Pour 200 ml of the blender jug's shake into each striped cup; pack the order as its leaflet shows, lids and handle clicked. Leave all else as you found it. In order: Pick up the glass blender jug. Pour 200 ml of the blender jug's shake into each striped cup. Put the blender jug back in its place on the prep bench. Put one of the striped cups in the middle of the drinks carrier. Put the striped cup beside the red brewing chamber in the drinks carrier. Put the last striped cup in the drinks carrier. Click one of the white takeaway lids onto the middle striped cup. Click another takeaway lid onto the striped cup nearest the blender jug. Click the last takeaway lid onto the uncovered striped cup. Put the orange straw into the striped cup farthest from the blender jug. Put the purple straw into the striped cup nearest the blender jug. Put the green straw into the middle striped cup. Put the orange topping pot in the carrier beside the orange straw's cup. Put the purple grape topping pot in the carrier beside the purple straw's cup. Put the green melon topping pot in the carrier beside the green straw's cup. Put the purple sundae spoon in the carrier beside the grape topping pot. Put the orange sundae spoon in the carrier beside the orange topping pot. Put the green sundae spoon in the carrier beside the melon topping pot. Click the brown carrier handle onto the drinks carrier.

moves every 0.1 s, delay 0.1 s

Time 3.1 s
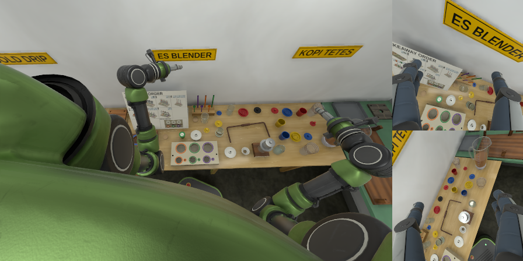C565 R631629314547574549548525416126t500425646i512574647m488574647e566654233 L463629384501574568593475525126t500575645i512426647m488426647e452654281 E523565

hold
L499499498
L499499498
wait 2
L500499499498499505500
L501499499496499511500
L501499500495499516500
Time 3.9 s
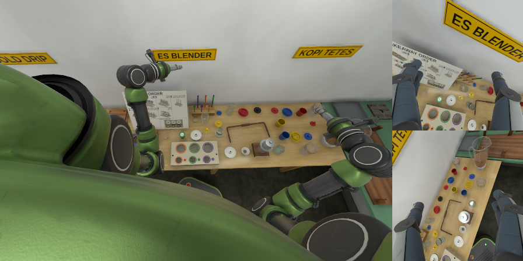C565 R631629314547573549548525416126t500425646i512574647m488574647e566654233 L463629384499574567594478526126t500575645i512426647m488426647e452653283 E523565

L501499500494499517500
L501499499494499517500
L501499498494498516500
L501499498496499511500
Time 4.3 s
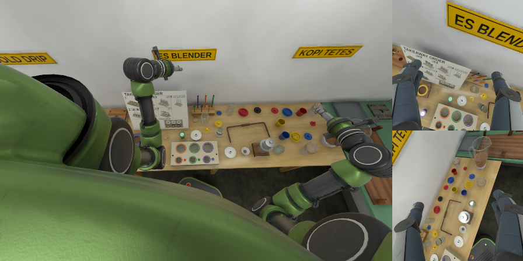C565 R631629314547574549548525416126t500425646i512574647m488574647e566654233 L463629384485577562596496528126t500575645i512426647m488426647e453652288 E523565

hold
hold
hold
E498499
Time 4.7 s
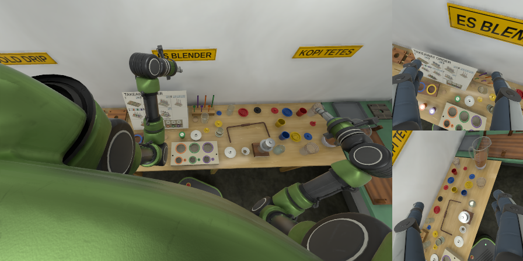C565 R631629314547573549548526416126t500425646i512574647m488574647e566654233 L463629384477577559596507529126t500575645i512426647m488426647e455652291 E523565

E481488
E453471
E425455
E414448
E427456
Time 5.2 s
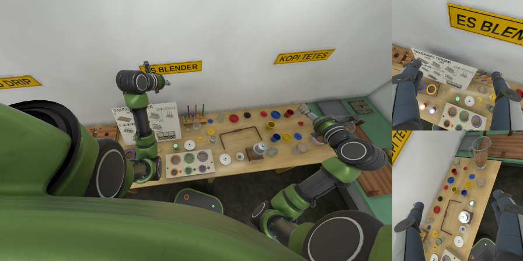C560 R619631330539574555559525424126t500425646i512574647m488574647e566655241 L442630376469577555591507542126t500575645i512426647m488426647e447653283 E515560

hold
hold
hold
hold
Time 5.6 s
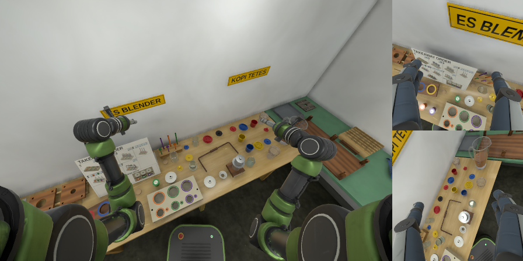C552 R591633354525573563576526441126t500425646i512574647m488574647e562658255 L409633355456577546577507563126t500575645i512426647m488426647e437656266 E500552

hold
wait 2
B500499500
B501495500
B503489501
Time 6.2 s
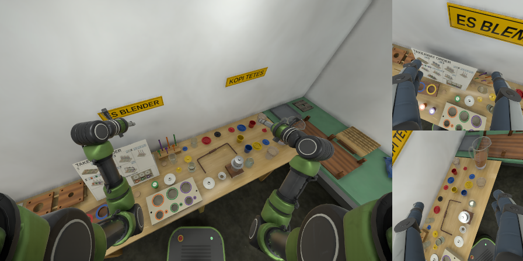C552 R591633355524573563577525441126t500425646i512574647m488574647e562658255 L408633354456577546577507563126t500575645i512426647m488426647e437656266 E500552

R502500499 B506482501
B508475502
R505501500500500500500 B509468502
B510462502
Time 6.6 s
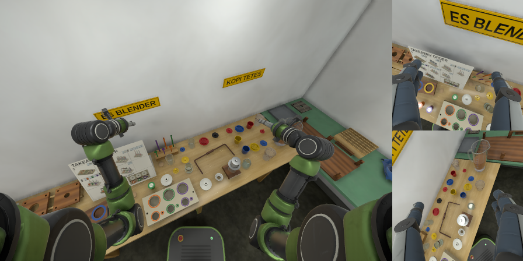C552 R592633355525573563577525441126t500425646i512574647m488574647e563658256 L409633355456577546577506563126t500575645i512426647m488426647e438656266 E500552

B512457502
B514453503
B516448504
B517444504
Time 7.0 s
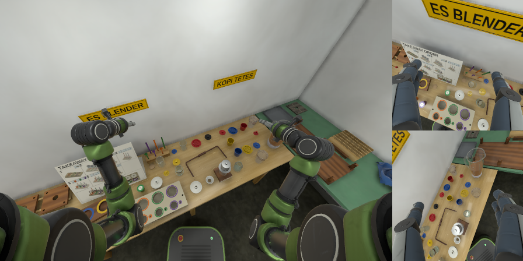C552 R591633355525573563577525441126t500425646i512574647m488574647e562658256 L408633354456577546577506563126t500575645i512426647m488426647e437656266 E500552

B518439504
B518436504
B519433504
B520431504
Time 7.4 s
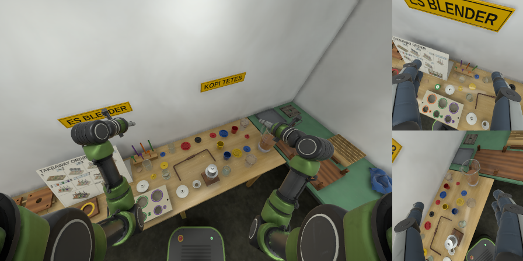C552 R591633355525573563577525441126t500425646i512574647m488574647e562658255 L408633354456577546577507563126t500575645i512426647m488426647e437656266 E500552

B521429504
B521428505
B521428505
B521428504
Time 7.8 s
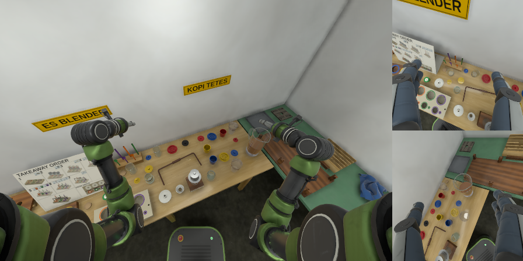C552 R591633355525573563577525441126t500425646i512574647m488574647e562658255 L408633354456577546577507563126t500575645i512426647m488426647e437656266 E500552

B521429504
B520431504
B519433505
B519435504
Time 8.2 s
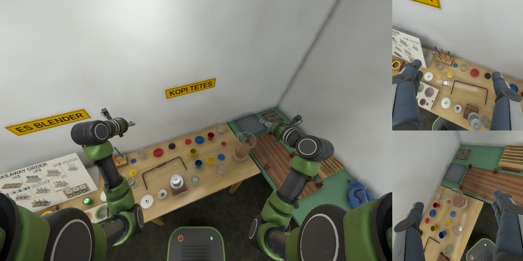C552 R591633354524573563577525441126t500425646i512574647m488574647e561658255 L408633354456577546577507563126t500575645i512426647m488426647e436656266 E500552

B518438504
B517443503
B515447503
B514451503
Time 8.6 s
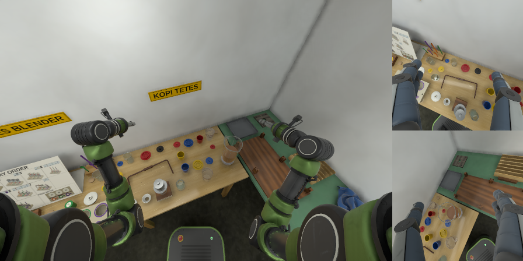C552 R591633354524573563577525441126t500425646i512574647m488574647e561658255 L408633354456577546577507563126t500575645i512426647m488426647e436656266 E500552

B513456503
B511462503
B509468502
B507474502
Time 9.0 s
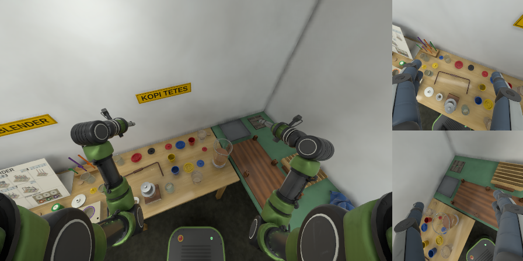C552 R591633354524574563577525441126t500425646i512574647m488574647e560658255 L408633354456577546577507563126t500575645i512426647m488426647e436656265 E500552

B506481501
B504487501
B502493500
hold
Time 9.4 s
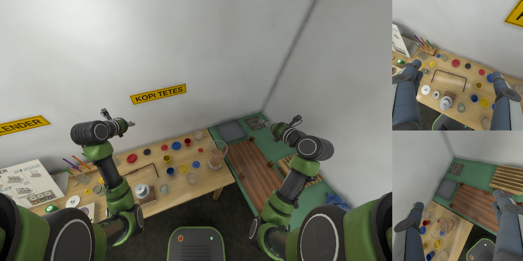C552 R590633354524573563577525441126t500425646i512574647m488574647e561658255 L408633354456577546577507563126t500575645i512426647m488426647e436656265 E500552

hold
hold
hold
hold
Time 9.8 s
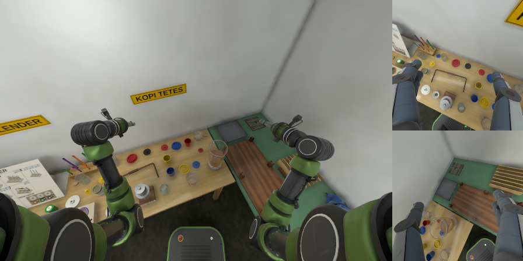C552 R591633354525573563577525441126t500425646i512574647m488574647e562658255 L408633354456577546577507563126t500575645i512426647m488426647e437656266 E500552

hold
R501501499 L501500499
R500504498e500504500 L500504498e500504500
R499510498e500511501 L499511498e500511500
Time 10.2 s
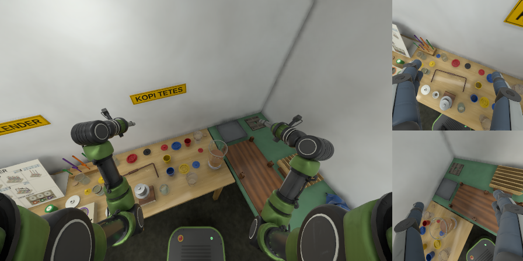C552 R591634354525573563577525441126t500425646i512574647m488574647e561658255 L408633354456577546577507563126t500575645i512426647m488426647e436656266 E500552

R499518498e500519501 L499519498e500519501
R500526499e499525499 L500526499e500525499
R500532499e498527496 L500532499e502528496
R500531499e498527497 L500531499e501528497
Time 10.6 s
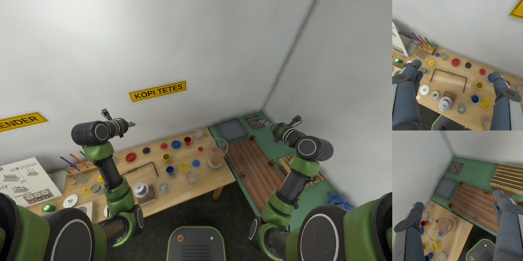C552 R591634355525573563577525441126t500425646i512574647m488574647e561658254 L408634354456577546577507563126t500575645i512426647m488426647e437656265 E500552

R500528499e499527499 L500527499e500527499
R500525499e501526501 L500524499e500526501
R500525499e501526501 L500524499e500526501
R500524499e501526501 L500525499e500526501
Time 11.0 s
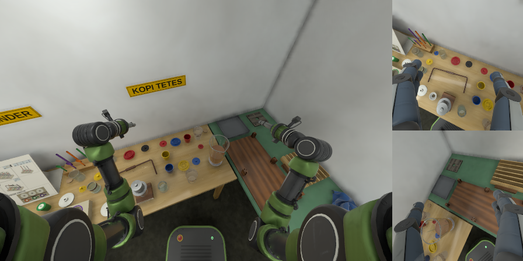C552 R591635355525573563577525441126t500425646i512574647m488574647e561658254 L408635354456577546577507563126t500575645i512426647m488426647e437656264 E500552

R500525498e500526501 L500526499e500526501
R500525498e500526501 L500526499e500526501
R500526498e500526500 L500526499e500526500
R500525499e500526501 L500524499e500526501
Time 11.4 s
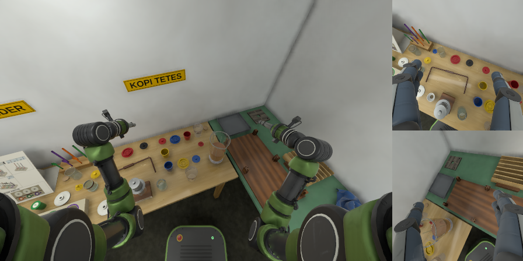C552 R591635354525573563577525441126t500425646i512574647m488574647e561658254 L408635354456577546577507563126t500575645i512426647m488426647e437656264 E500552

R500523499e501526502 L500523498e499525503
R500519499e503525506 L500518499e498525507
R500512499e503518505 L500512499e498517506
hold
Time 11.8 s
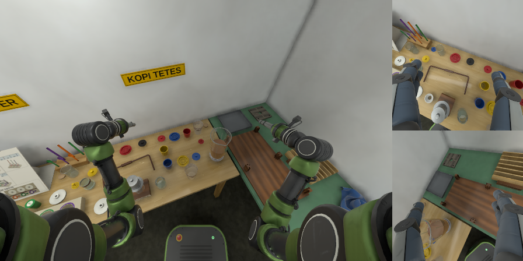C552 R591633354525573563577525441126t500425646i512574647m488574647e562658255 L408633354456577546577507563126t500575645i512426647m488426647e437656266 E500552

hold
hold
Rt500504500i500496500m500496500 L515507499503508499500t500498500i500501500m500501500
Rt500512500i500488500m500488500 L531515500507516497500t500493503i500506502m500506502
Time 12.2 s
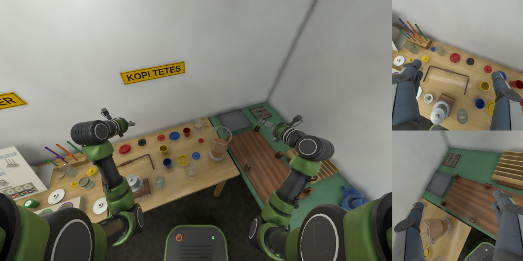C552 R591633354525573563577525441126t500426646i512573647m488573647e562658255 L409633354457577547578506562126t500575646i512426647m488426647e437656265 E500552

L548523501511525496500t500498500i500502500m500502500
Rt500504501i500498501m500498501 L557527502514530495500t500492503i500507502m500507502
Rt500517502i500488502m500488502 L562529503515533494500t500502499i500498499m500498499
Rt500503500i500497500m500497500 L564530504515534493500t500494501i500505501m500505501
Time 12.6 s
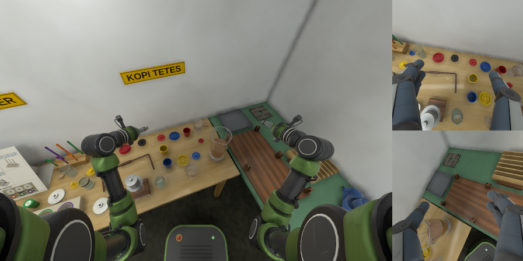C552 R591633355525573563577525441109t500437647i512563648m488563648e562658255 L428642356479570568594495534120t500569648i512431648m488431648e442659249 E500552

Rt500519501i500485501m500485501 L564530504515534493500t500504498i500497499m500497499
Rt500494498i500504498m500504498 L564531505516534493500
Ri500504498m500504498 L564531505516535494500
Ri500507498m500507498 L564531506516535494500
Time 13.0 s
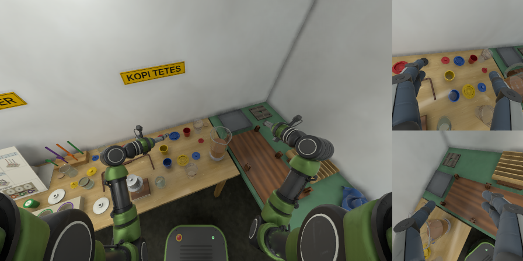C552 R591633355525573563577525441093t500446647i512556648m488556648e562658256 L448651358510559580599486498125t500571646i512429647m488429647e445659240 E500552

L564530506515535494500
L564531506515535493500
L564531507515535494500
L564531507515535494500
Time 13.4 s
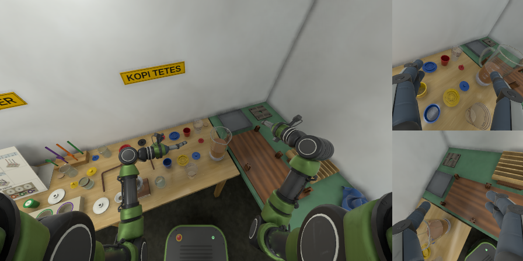C552 R591633355525573563577525441105t500438646i512561646m488561646e562658256 L474663361551540576586484451126t500572646i512429647m488429647e444659243 E500552

L564530508515535494500
L564530508515535494500
L563530508515534494500
L561528507514532495500
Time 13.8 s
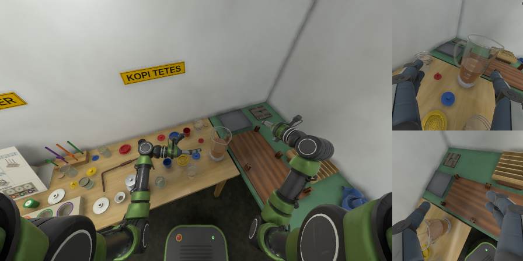C552 R591633355525573563577525441105t500438646i512561646m488561646e562658255 L494672363578526558562490422126t500572646i512429647m488429647e444658256 E500552

L551523506511527495500
L538517504508520497500
L522509501505512498500
L510504499
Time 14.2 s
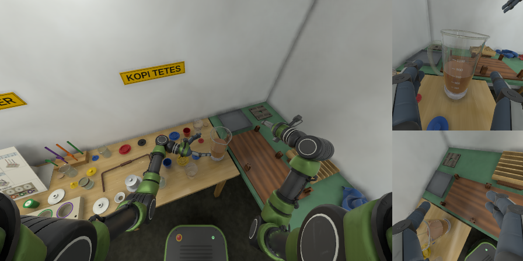C552 R591633354525573563577525441105t500438646i512561646m488561646e561658255 L512680365593514533533499406126t500572646i512429647m488429647e447652279 E500552

hold
hold
hold
hold
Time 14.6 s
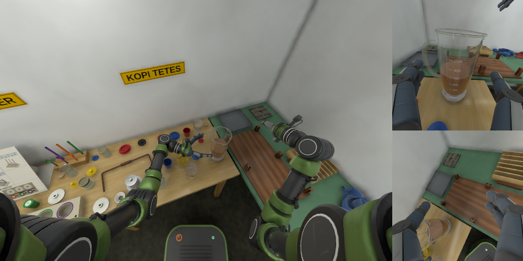C552 R591633354525573563577525441105t500438646i512561646m488561646e561658255 L513680365594514532532500405126t500572646i512429647m488429647e447651280 E500552

hold
hold
L499499499
R498499499
L498499499
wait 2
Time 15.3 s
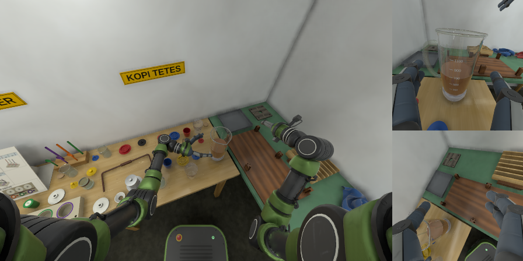C552 R591633354525573563577525441105t500438646i512561646m488561646e561658255 L512680365594514532532500405126t500572646i512429647m488429647e447651280 E500552

hold
L505500501
L512501503
L522502507
L529503509
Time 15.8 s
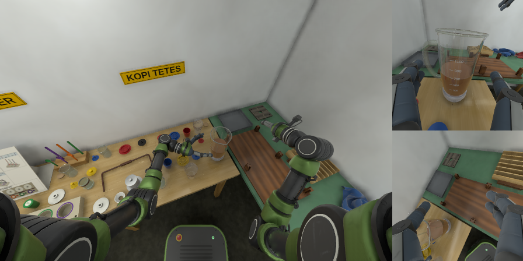C552 R591633354525573563577525441105t500438646i512561646m488561646e561658255 L515680366594514532532500405126t500572646i512429647m488429647e449650282 E500552

L533504511
L535504511
L534504511
L532504510
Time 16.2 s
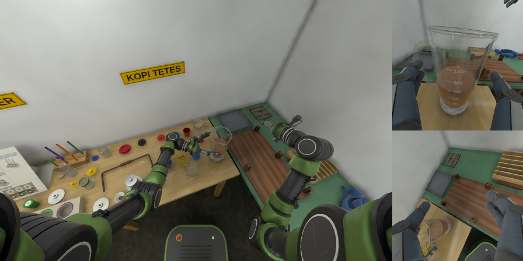C552 R591633354525573563577525441105t500438646i512561646m488561646e561658255 L526682370594514532532500405126t500572646i512429647m488429647e453646289 E500552

L526503508
L520502506
L511500503
L505500501
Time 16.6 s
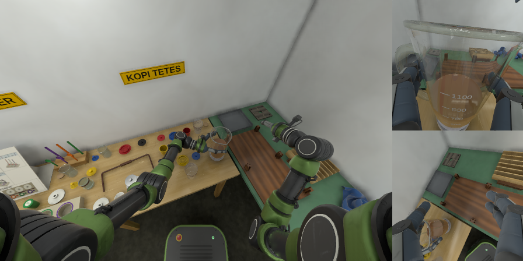C552 R591633354525573563577525441105t500438646i512561646m488561646e561658255 L535683373594514532532500405126t500573645i512429647m488429647e457642294 E500552

hold
hold
Lt500498501
Lt500499501i500503500m500503500
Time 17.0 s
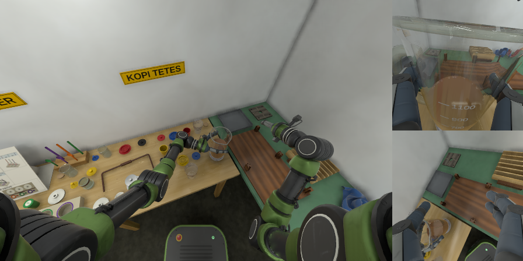C552 R591633354525573563577525441105t500438646i512561646m488561646e561658255 L536683373594514532532500405126t500574645i512429647m488429647e458642295 E500552

Li500504500m500504500
L499499501500499501500
Lt500498501i500504500m500504500
Li500504500m500504500
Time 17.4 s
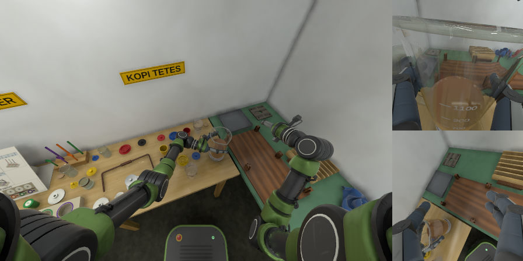C552 R591633355525573563577525441105t500438646i512561646m488561646e561658255 L536683373594514532532500405126t500576645i512433647m488433647e458643294 E500552

Lt500498501
Li500503499m500503499
Li500503499m500503499
Li500504499m500504499
